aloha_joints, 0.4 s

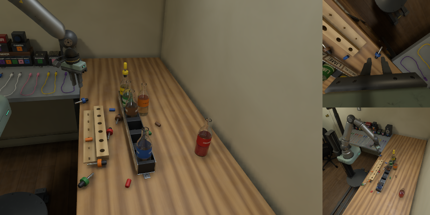R joints -59 24 -37 120 28 39 131, 433 215 131, 6 8 -100, -79 61 0, 27. Torso joints 512. Base. Camera 516 -839 655, 27 80 -53, 96 -27 9
[-1.023, 0.425, -0.642, 2.090, 0.487, 0.672, 2.281, 0.25, 0.512, 0.000, 0.000, 0.000]

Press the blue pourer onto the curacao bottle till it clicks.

[-1.125, 0.448, -0.644, 2.243, 0.710, 0.380, 2.583, 0.25, 0.512, 0.000, 0.000, 0.000]
